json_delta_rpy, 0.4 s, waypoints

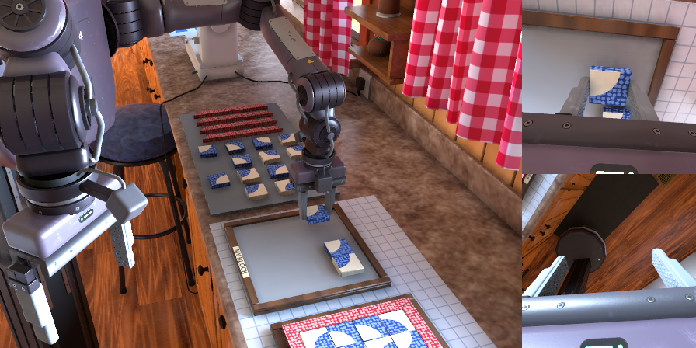R 469 -336 360, 0 0 -100, 0 -100 0, 110. L 496 285 65, 0 0 -100, 75 67 0, 49. Base. Camera 826 -625 762, -39 76 -53, 90 44 -2

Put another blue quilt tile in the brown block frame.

{"right": {"position": {"x": -0.7, "y": 0.8, "z": 0.5}}, "left": {"position": {"x": 39.9, "y": -15.6, "z": -14.4}, "rotation": {"roll": -0.1, "pitch": -0.4, "yaw": -0.2}, "grip": 0.40}, "base": {"forward": -0.1, "left": 0.1, "turn_left": 0.0}}
